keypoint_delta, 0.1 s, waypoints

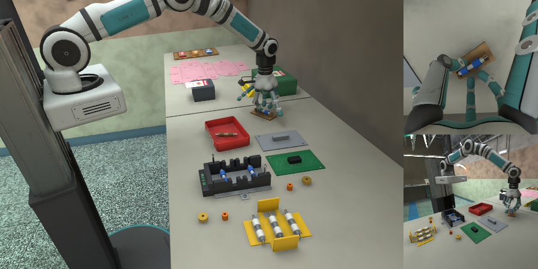R 227 510 1024, 0 100 0, 77 0 64, 33, tips 0 -24 147, 113 -36 129, 14 19 147, -14 20 147, -113 -37 129. Base. Camera 555, -5 52 85, 100 9 0

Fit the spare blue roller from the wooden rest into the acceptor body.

R500517500497500497504500503t500500500i500500500m500501501r500500500l500501501 B500501500
